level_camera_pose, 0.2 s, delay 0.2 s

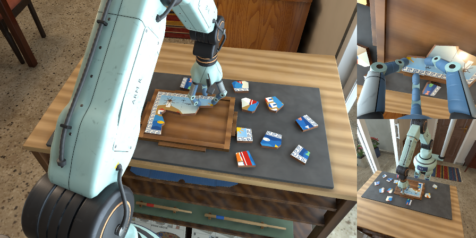R 54 672 682, 1 100 0, -90 1 45, 39, tips 0 -27 145, 25 13 145, -24 12 146. Base. Camera 718, -4 75 66, 100 5 0
R514668421501600500410501545039t500500500i500500500m500500500 B500500500

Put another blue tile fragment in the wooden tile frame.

R514665420501600500411501545064t500487501i509507501m490507501
